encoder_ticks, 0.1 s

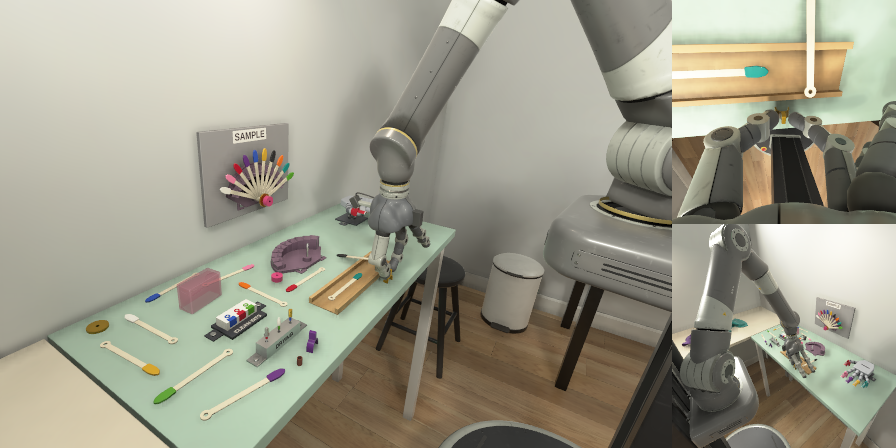R joints -48 33 -25 126 8 31 89, 445 153 39, 1 -11 -99, 9 -99 12, 12, tips 0 -19 176, 30 124 157, 0 16 178, -30 124 157. Torso joints 757. Camera 63 788 423, 61 -70 -37, -74 -67 6
1499,2421,1762,3480,2136,2405,3061,12,0,-19,176,30,124,157,0,16,178,-30,124,157,757

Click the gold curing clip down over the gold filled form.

1498,2421,1761,3481,2136,2405,3060,3,0,-14,176,30,125,157,0,12,178,-30,124,157,757
